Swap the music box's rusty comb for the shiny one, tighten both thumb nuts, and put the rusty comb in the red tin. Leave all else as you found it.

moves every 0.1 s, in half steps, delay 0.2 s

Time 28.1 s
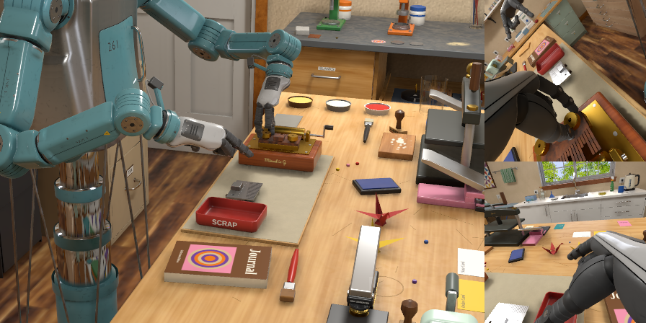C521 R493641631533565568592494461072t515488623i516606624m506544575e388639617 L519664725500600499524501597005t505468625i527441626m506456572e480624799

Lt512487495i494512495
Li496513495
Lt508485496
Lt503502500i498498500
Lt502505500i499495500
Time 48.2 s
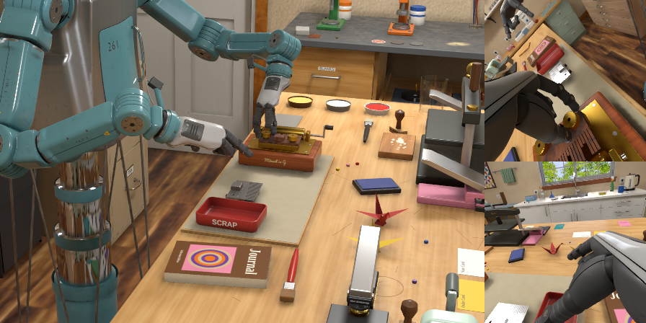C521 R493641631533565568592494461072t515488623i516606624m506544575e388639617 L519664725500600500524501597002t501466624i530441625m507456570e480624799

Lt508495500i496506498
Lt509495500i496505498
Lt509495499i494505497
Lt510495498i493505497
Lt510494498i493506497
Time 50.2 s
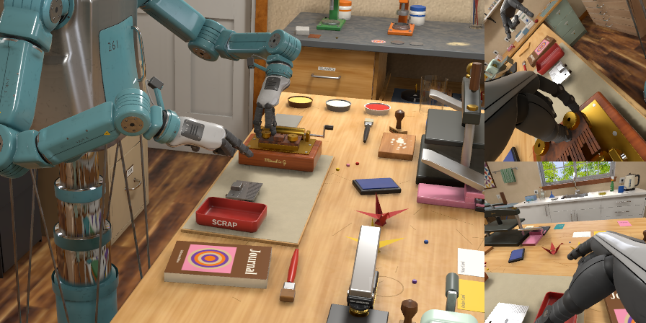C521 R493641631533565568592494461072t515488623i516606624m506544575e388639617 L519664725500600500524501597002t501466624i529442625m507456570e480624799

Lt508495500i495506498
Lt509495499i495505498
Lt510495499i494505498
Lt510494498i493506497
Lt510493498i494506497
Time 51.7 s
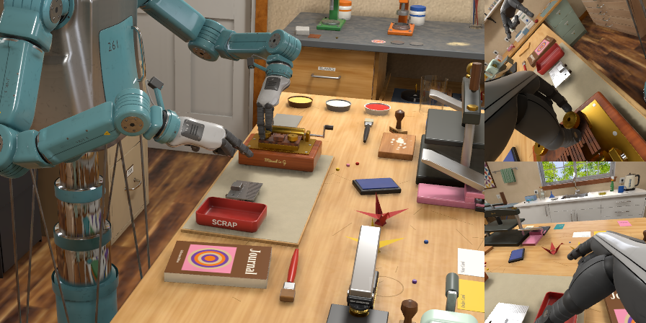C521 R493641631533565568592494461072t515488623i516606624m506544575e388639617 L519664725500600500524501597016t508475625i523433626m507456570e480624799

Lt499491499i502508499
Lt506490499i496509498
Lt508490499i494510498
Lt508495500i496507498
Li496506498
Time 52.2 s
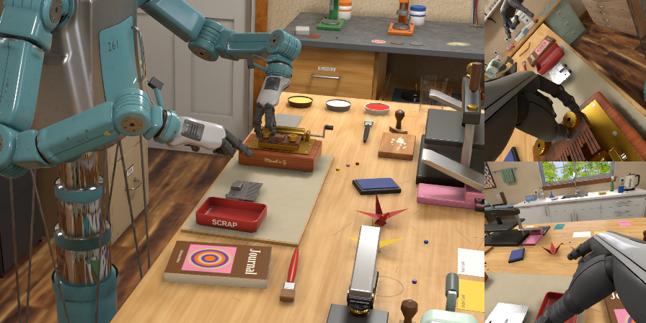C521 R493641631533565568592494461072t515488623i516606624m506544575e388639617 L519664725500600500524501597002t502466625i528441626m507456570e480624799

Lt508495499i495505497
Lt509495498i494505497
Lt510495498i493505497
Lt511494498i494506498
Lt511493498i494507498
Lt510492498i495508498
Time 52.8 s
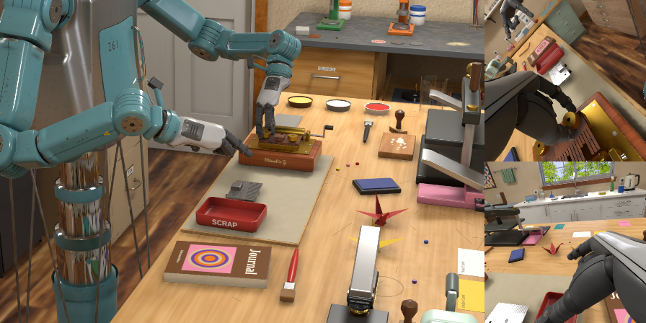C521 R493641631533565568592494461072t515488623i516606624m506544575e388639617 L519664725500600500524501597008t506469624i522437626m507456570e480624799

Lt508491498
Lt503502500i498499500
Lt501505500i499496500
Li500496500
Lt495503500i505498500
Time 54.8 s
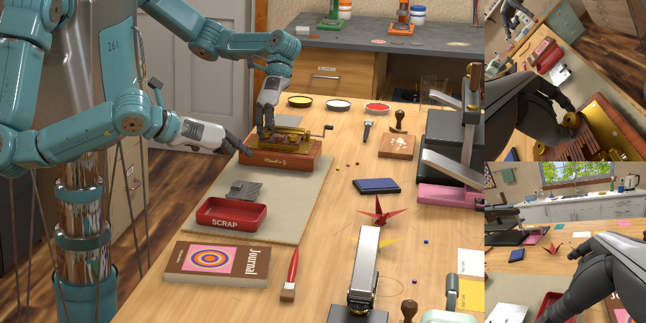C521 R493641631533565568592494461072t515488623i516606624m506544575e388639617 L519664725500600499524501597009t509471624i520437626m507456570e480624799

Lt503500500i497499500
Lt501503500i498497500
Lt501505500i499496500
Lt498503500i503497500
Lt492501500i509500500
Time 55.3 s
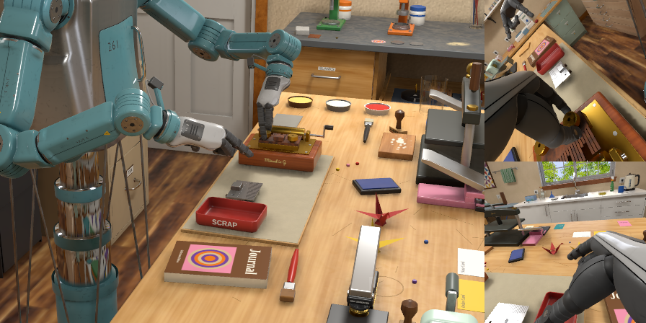C521 R493641631533565568592494461072t515488623i516606624m506544575e388639617 L519664725500600499524501597014t515474625i515433626m507456570e480624799

Lt486496500i513504500
Lt486493500i513507500
Lt492492499i507507499
Lt500491500i500508499
Lt506490499i495509498
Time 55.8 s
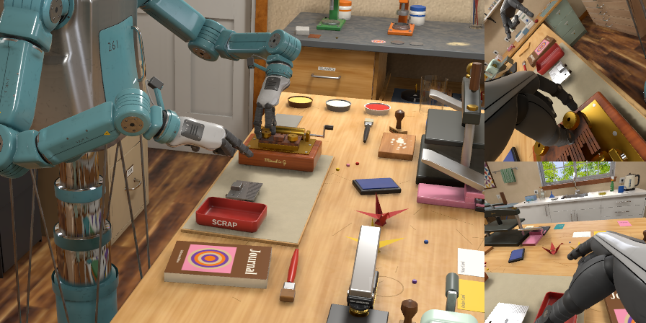C521 R493641631533565568592494461072t515488623i516606624m506544575e388639617 L519664725500600500524501597008t499470625i531438626m507456570e480624799

Lt507490499i494509498
Lt508495499i496506498
Li496506498
Lt509495499i495506497
Lt509495499i494505498
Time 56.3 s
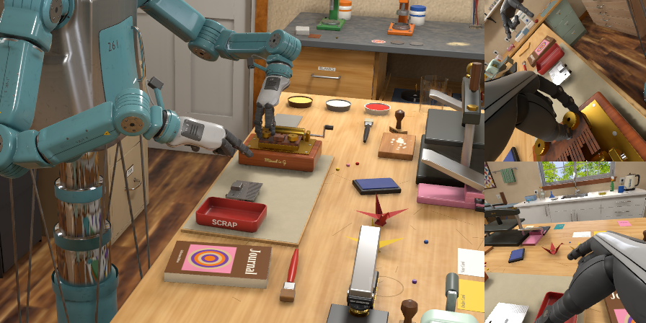C521 R493641631533565568592494461072t515488623i516606624m506544575e388639617 L519664725500600499524501597003t503466624i528441626m507456570e480624799

Lt511495498i494505497
Lt511494498i494506497
Lt511493498i494507497
Lt509492498i495508498
Lt508491498
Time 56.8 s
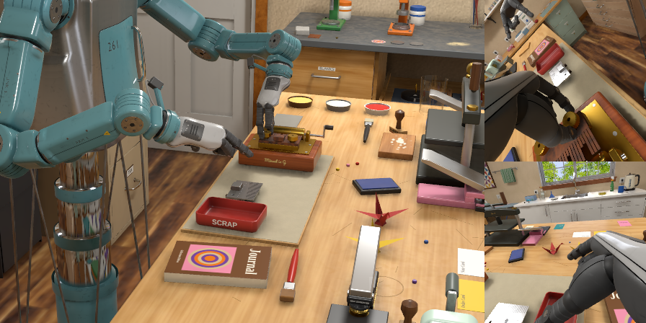C521 R494641631533565568592494461072t515488623i516606624m506544575e388639617 L519664725500600499524501597010t510471624i519436625m507456570e480624799

Lt502502500i498498500
Lt501505500i499496500
Lt499505500i501496500
Lt494502500i506498500
Lt488498500i512502500
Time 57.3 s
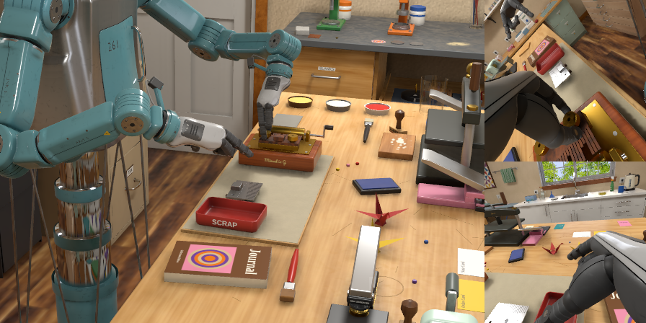C521 R493641631533565568592494461072t515488623i516606624m506544575e388639617 L519664725500600499524501597016t515475625i515432626m507456570e480624799

Lt485493500i514506500
Lt489492500i510507500
Lt497491499i503508499
Lt505490499i497509498
Lt508490499i494510498
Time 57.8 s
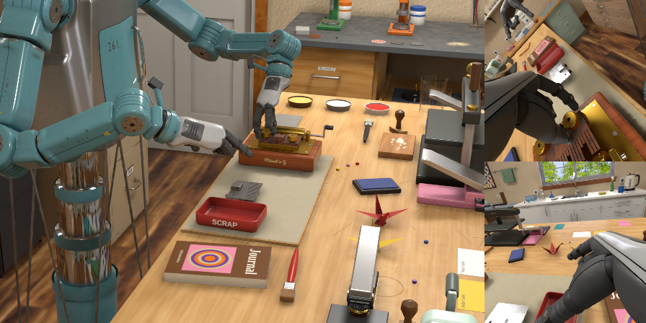C521 R493641631533565568592494461072t515488623i516606624m506544575e388639617 L519664725500600500524501597006t499468625i531439626m507456570e480624799

Lt508494500i495507499
Li495506498
Lt508495499
Lt509495498i494505497
Lt511495498i494505497
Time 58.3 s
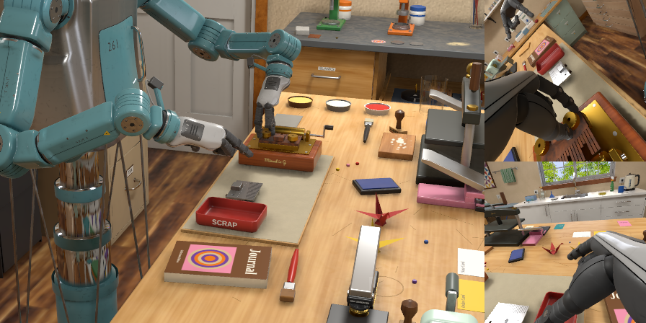C521 R493641631533565568592494461072t515488623i516606624m506544575e388639617 L519664725500600500524501597003t503467625i527441626m507456570e480624799

Lt511494498i493506497
Lt511493498i494507497
Lt510492498i495508498
hold
Lt503501500i498499500
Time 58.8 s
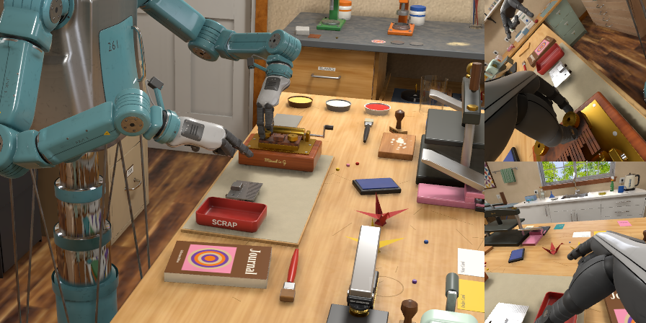C521 R493641631533565568592494461072t515488623i516606624m506544575e388639617 L519664725500600499524501597010t512471625i517436626m507456570e480624799

Lt501504500i499497500
Lt500505500i499496500
Lt497503500i504497500
Lt490500500i509500500
Lt486495500i514505500
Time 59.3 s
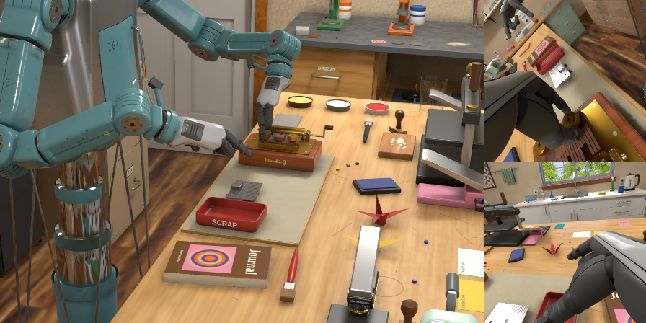C521 R493641631533565568592494461072t515488623i516606624m506544575e388639617 L519664725500600500524501597017t514476625i516432626m507456570e480624799

Lt486492499i512507499
Lt494492499i506508499
Lt502491500i499508499
Lt507490499i495510498
Lt509493500i495507498
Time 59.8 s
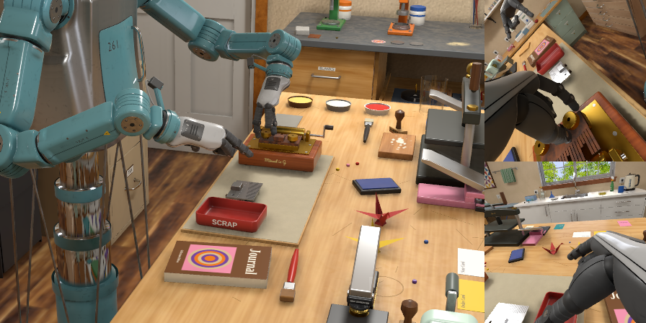C521 R493641631533565568592494461072t515488623i516606624m506544575e388639617 L519664725500600500524501597004t500467624i530441625m507456570e480624799

hold
Lt508495499i495506498
Lt509495499i495505498
Lt510495499i494505498
Lt510495498i493506497
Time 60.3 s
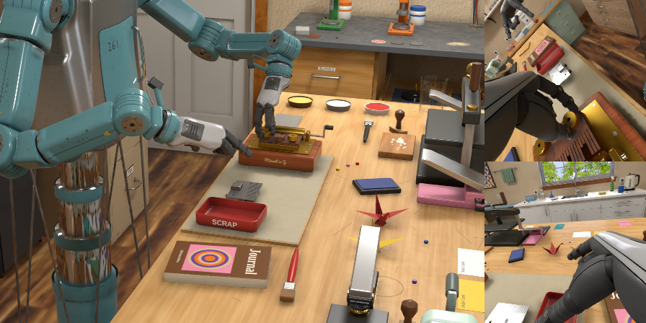C521 R493641631533565568592494461072t515488623i516606624m506544575e388639617 L519664725500600500524501597004t504467625i526440626m507456570e480624799

Lt511494498i494506497
Lt510492497i494507497
Lt509491498i496508498
Lt505500500i496500500
Lt502503500i498498500
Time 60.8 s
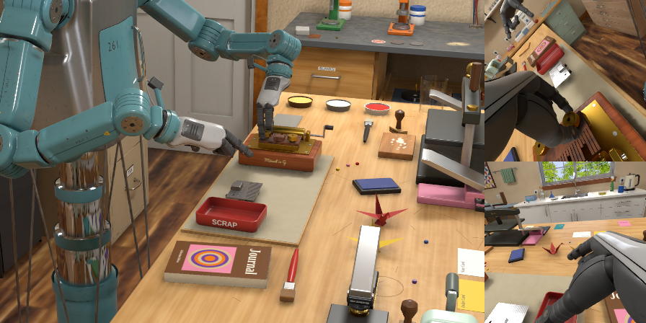C521 R494641631533565568592494461072t515488623i516606624m506544575e388639617 L519664725500600499524501597010t513471625i517436626m507456570e480624799

Lt501505500i499496500
Lt499503500i502497500
Lt493501500i508499500
Lt487497500i513503500
Lt485493500i513506500
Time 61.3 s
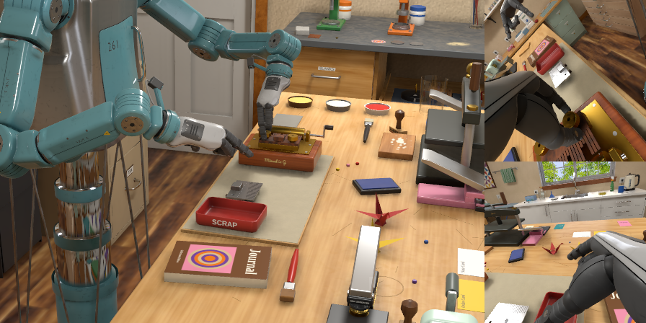C521 R493641631533565568592494461072t515488623i516606624m506544575e388639617 L519664725500600500524501597017t513476625i518432626m507456570e480624799

Lt490492499i508507499
Lt499491499i502508499
Lt505490499i496510498
Lt508490499i494510498
Lt508495500i495506498
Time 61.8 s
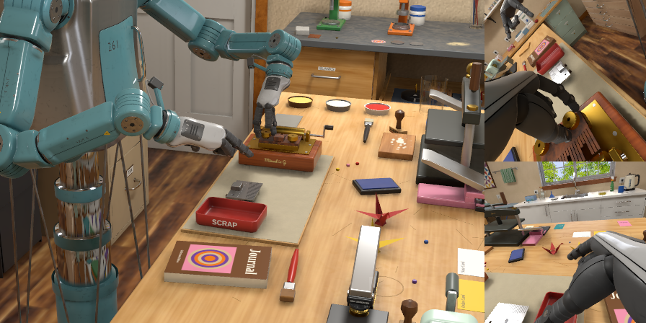C521 R493641631533565568592494461072t515488623i516606624m506544575e388639617 L519664725500600500524501597002t501466624i530442625m507456570e480624799

hold
Lt508495499i495505498
Lt509495499i494505498
Lt511495498i494505497
Lt511494498i494506497
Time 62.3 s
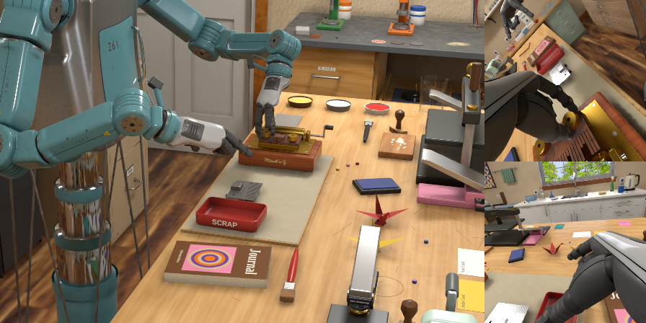C521 R493641631533565568592494461072t515488623i516606624m506544575e388639617 L519664725500600500524501597005t504468625i525439626m507456570e480624799

Lt511493498i495507498
Lt510492498i495508498
hold
Lt503501500i497499500
Lt501504500i499496500
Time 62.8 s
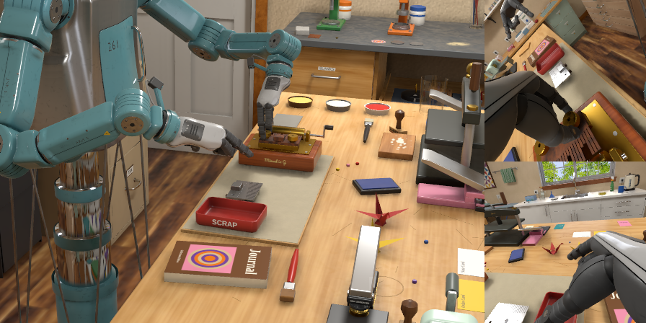C521 R493641631533565568592494461072t515488623i516606624m506544575e388639617 L519664725500600499524501597010t515471625i516436626m507456570e480624799

Lt500505499
Lt495503499i505498499
Lt489499500i511501500
Lt485494500i514505500
Lt488493500i512507500
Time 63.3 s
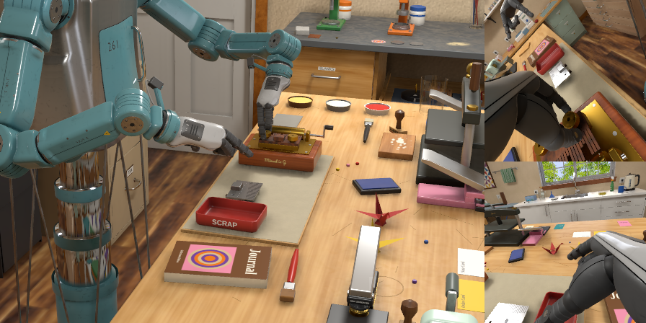C521 R493641631533565568592494461072t515488623i516606624m506544575e388639617 L519664725500600500524501597016t510476624i520432626m507456570e480624799

Lt495492500i504508499
Lt503491500i498509499
Lt507489499i494510498
Lt509493499i495507498
hold
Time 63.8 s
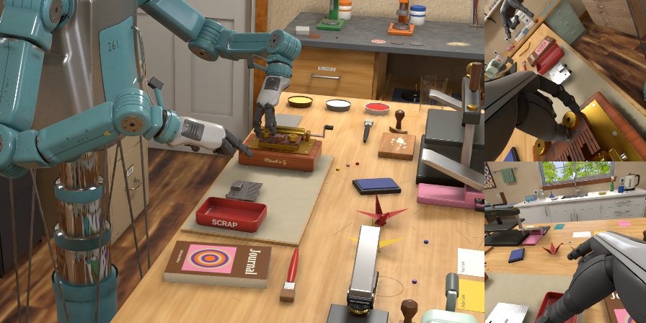C521 R493641631533565568592494461072t515488623i516606624m506544575e388639617 L519664725500600500524501597001t501466625i529442626m507456570e480624799

Lt508495500i495506498
Lt509495499i495505497
Lt510495498i494505497
Lt511495498i494506497
Lt511494498i493507498
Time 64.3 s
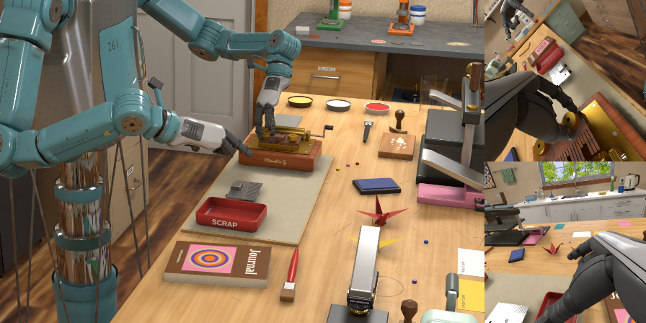C521 R493641631533565568592494461072t515488623i516606624m506544575e388639617 L519664725500600500524501597006t505468624i525439626m507456570e480624799

Lt510492498i494508498
Lt509491498
Lt504500500i497500500
Lt502503500i499497500
Lt501505499i500496499
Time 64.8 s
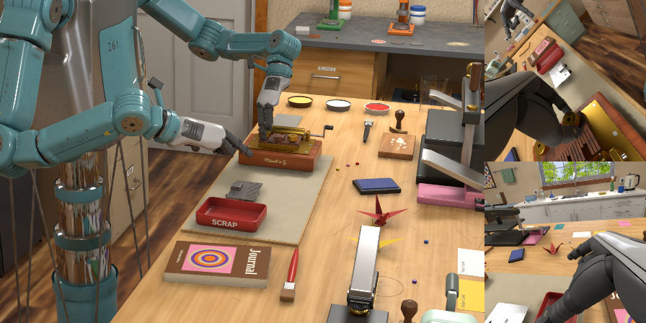C521 R494641631533565568592494461072t515488623i516606624m506544575e388639617 L519664725500600499524501597011t515472625i516435626m507456570e480624799

Lt498503499i503497499
Lt491501500i508499500
Lt486496500i513504500
Lt486493500i513507500
Lt492492500i507507500
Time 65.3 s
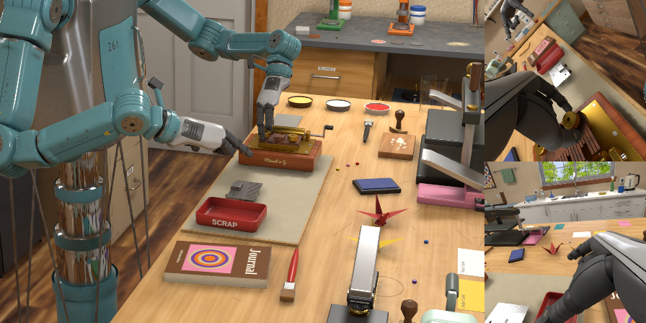C521 R493641631533565568592494461072t515488623i516606624m506544575e388639617 L519664725500600500524501597016t507475624i524433626m507456570e480624799

Lt500491500i500508499
Lt506490499i495510498
Lt508490499i495510498
Lt508495500i496506499
Li495506498
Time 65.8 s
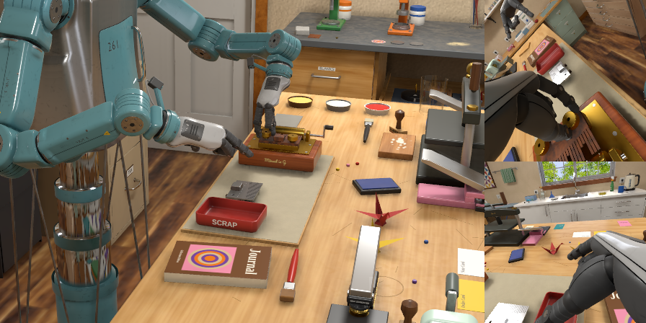C521 R493641631533565568592494461072t515488623i516606624m506544575e388639617 L519664725500600500524501597001t502465624i529442626m507456570e480624799

Lt508495499i494505497
Lt510495498i494505497
Lt511495498i494505497
Lt511494498i494506498
Lt510493498i494507498
Lt509492498i495508498
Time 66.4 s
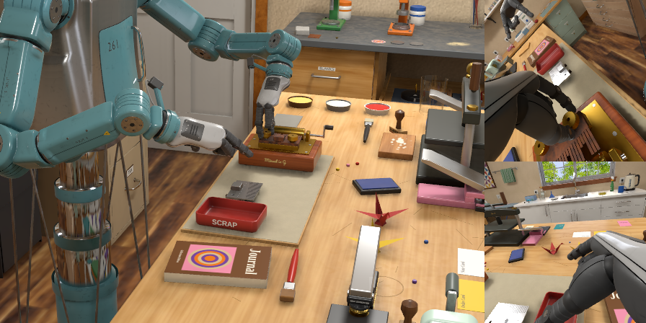C521 R493641631533565568592494461072t515488623i516606624m506544575e388639617 L519664725500600500524501597008t507470624i522437626m507456570e480624799

hold
Lt503494498i499507498
Lt501500499i500500499
Lt501505500i500496500
Li500496500
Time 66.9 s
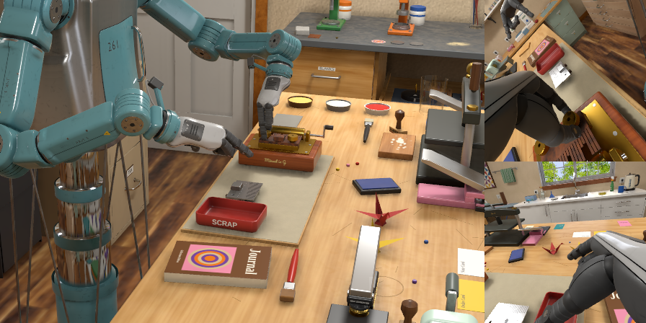C521 R494641631533565568592494461072t515488623i516606624m506544575e388639617 L519664725500600499524501597011t515472624i515436626m507456570e480624799

hold
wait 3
Lm500500502
Li500499500m499501504
hold
Lt499494500i500506500
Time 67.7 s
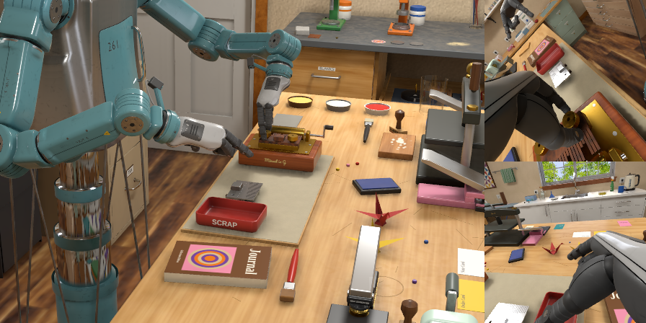C521 R493641631533565568592494461072t515488623i516606624m506544575e388639617 L519664725500600500524501597017t516476625i515431626m507456571e480624799

hold
Lt500494500i500507500
Lt500499499i500503499
Lt501495499i501507498m500499499
Lt501491498i501510497m500500497
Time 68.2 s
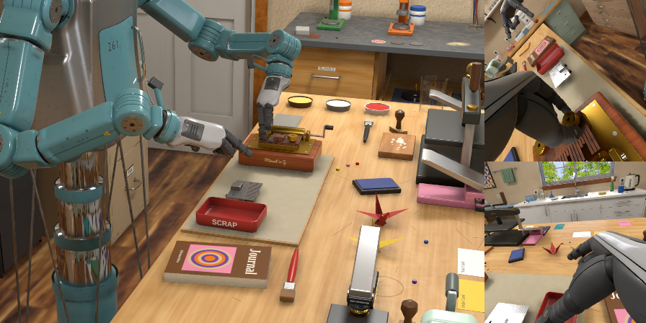C521 R493641631533565568592494461072t515488623i516606624m506544575e388639617 L519664725500600500524501597012t515473625i515435626m506457574e480624799

hold
Lm500500497
Lm500500497
Lm500500497
Lm500500497
hold
Lm500500497
hold
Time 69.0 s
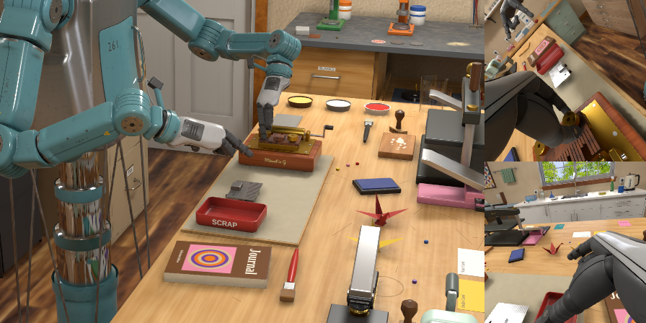C521 R493641631533565568592494461072t515488623i516606624m506544575e388639617 L519664725500600500524501597010t515472625i515436626m506456567e480624799

Lm500500497
hold
hold
Lm500499499
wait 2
Lt501495499i501504499m500501501
Lt500504500i500496500m500501503
Lt498505500i501495500
Lt494503500i506497500m500500503
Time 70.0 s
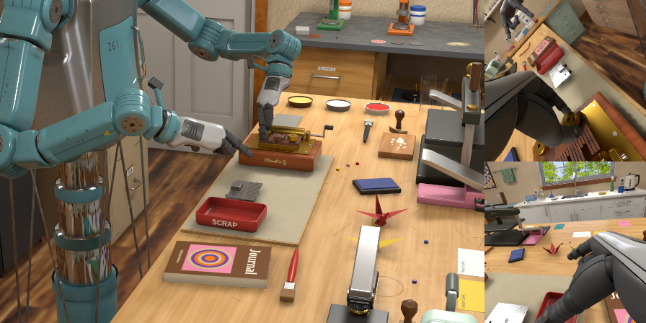C521 R493641631533565568592494461072t515488623i516606624m506544575e388639617 L519664725500600500524501597011t515472625i515435626m506456564e480624799

Lt488498500i512502500
Lt485494500i514506500m500500502
Lt489492500i510508500m500500502
Lt497492500i503508500
Lt505490499i497509498
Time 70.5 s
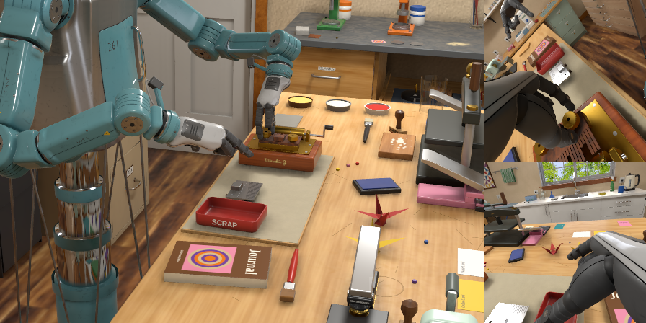C521 R493641631533565568592494461072t515488623i516606624m506544575e388639617 L519664725500600500524501597011t501472625i529435626m506457568e480624799

Lt508490499i494510497m500500501
Lt508494500i495507498
Li495506498m500500501
Lt508495499i495506498
Lt509495499i495505498
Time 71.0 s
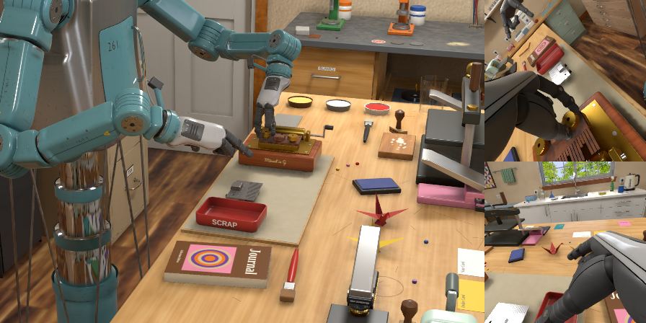C521 R493641631533565568592494461072t515488623i516606624m506544575e388639617 L519664725500600500524501597002t502466625i528441626m506457570e480624799

Lt510495498i494505497
Lt511494498i494506497
Lt511493498i494507497
Lt510492498i494508498m500500501
Lt507491498
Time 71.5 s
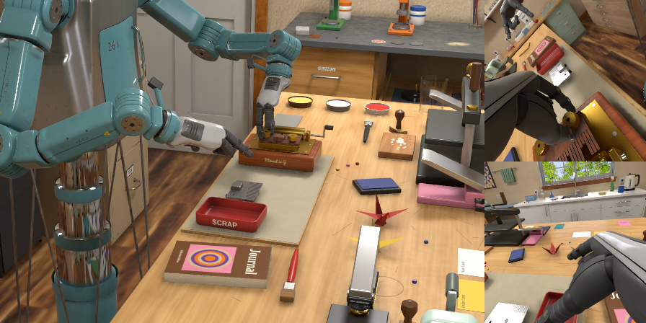C521 R493641631533565568592494461072t515488623i516606624m506544575e388639617 L519664725500600500524501597009t508470625i521437626m506457570e480624799

Lt502501500i497499500
Lt500504499i499497499
Lt499505499i500496499
Lt496503500i504497500
Lt490500500i510500500
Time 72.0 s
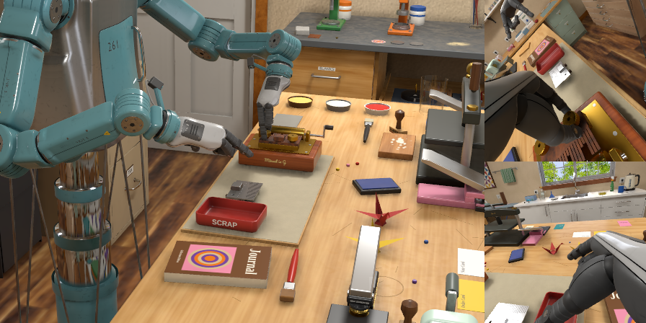C521 R493641631533565568592494461072t515488623i516606624m506544575e388639617 L519664725500600500524501597013t515474625i515434626m506457571e480624799

Lt486495500i514505500
Lt486492500i512507500
Lt493492500i506507500
Lt502491500i499508499
Lt508490499i495510498
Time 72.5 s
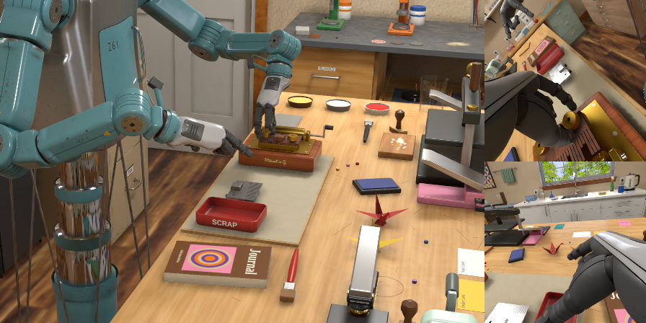C521 R493641631533565568592494461072t515488623i516606624m506544575e388639617 L519664725500600500524501597009t499471625i531437626m506457571e480624799

Lt509493499i495508498
Li495506498
Lt507495500
Lt507495500i495506498
Lt508494499i495506498
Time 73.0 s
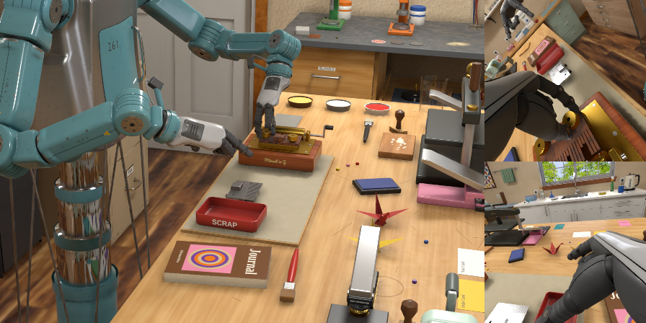C521 R493641631533565568592494461072t515488623i516606624m506544575e388639617 L519664725500600500524501597003t503467625i528441626m506457571e480624799

Lt509494498i495506497
Lt509493498i495506497
Lt508493498i495507497
Lt507492498i496507498
Lt501500500i498499500
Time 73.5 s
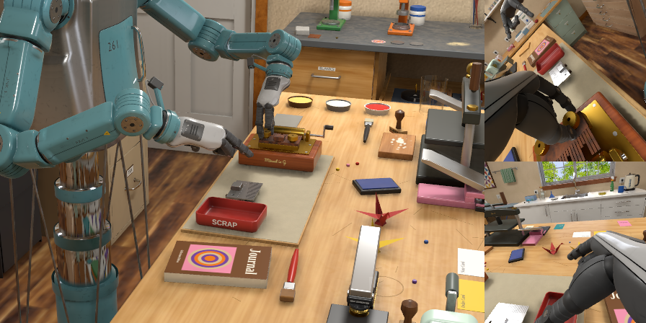C521 R494641631533565568592494461072t515488623i516606624m506544575e388639617 L519664725500600500524501597008t509470625i522437626m506457571e480624799

Lt499502500i500497500
Lt498505500i501496500
Lt497503499i502497499
Lt494501500i506500500
Lt491496500i509504500
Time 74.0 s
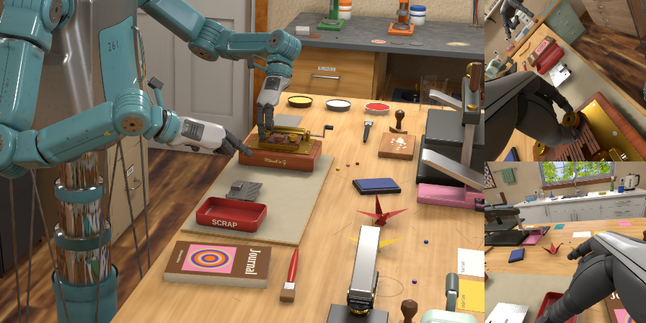C521 R493641631533565568592494461072t515488623i516606624m506544575e388639617 L519664725500600500524501597014t510474625i520433626m506457571e480624799

Lt490494500i510506500
Lt494493500i506506500
Lt500492499i500507499
Lt506490499i495509498
Lt508490499i494510498
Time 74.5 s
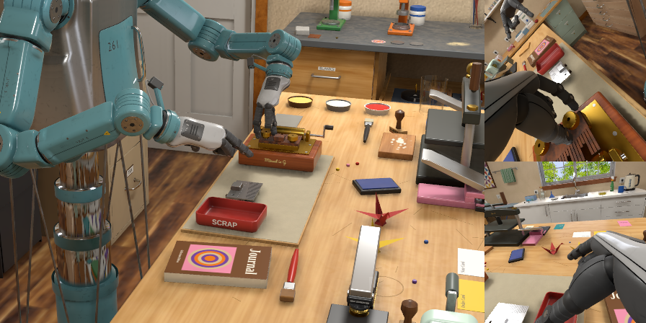C521 R493641631533565568592494461072t515488623i516606624m506544575e388639617 L519664725500600500524501597007t498469625i531439626m506457571e480624799

Lt508495500i496506499
hold
hold
Li497506498
hold
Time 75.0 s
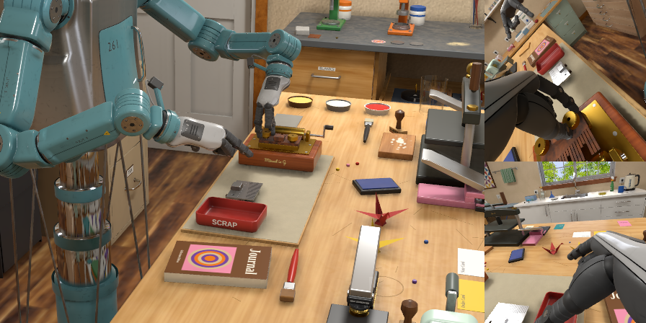C521 R493641631533565568592494461072t515488623i516606624m506544575e388639617 L519664725500600499524501597002t503466625i528441626m506457571e480624799

hold
Lt506495499i496506497
hold
Li497506498
Lt503493499
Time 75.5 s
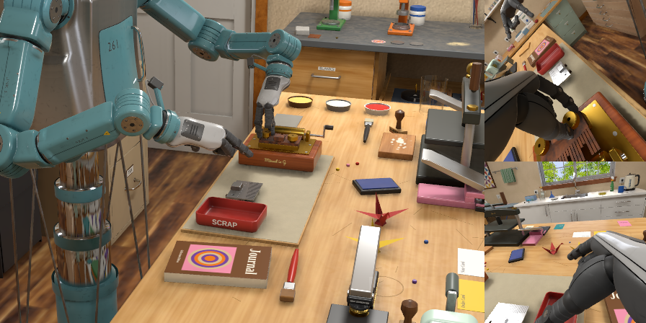C521 R493641631533565568592494461072t515488623i516606624m506544575e388639617 L519664725500600500524501597004t504467625i527440626m506457571e480624799

Lt499498499i502502499
Lt495502500i504498500
Lt497503500i503496500
Lt502505500i498494500
Lt509506500i492494500
